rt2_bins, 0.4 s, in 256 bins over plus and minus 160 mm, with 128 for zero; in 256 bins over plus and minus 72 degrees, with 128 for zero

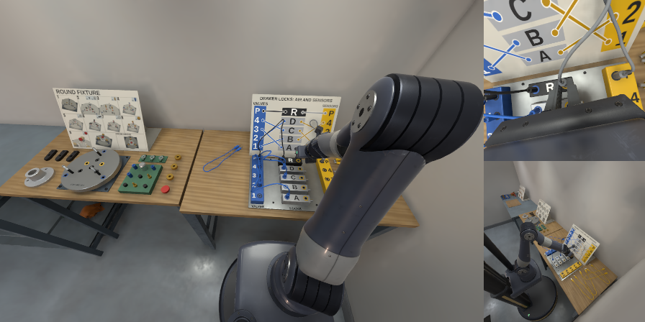R 533 -86 83, 52 4 -85, 9 -100 1, 13. Base. Camera 17 158 662, 63 4 -78, 6 -100 0

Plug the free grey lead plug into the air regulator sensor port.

0 127 129 119 129 127 128 255 128 128 128
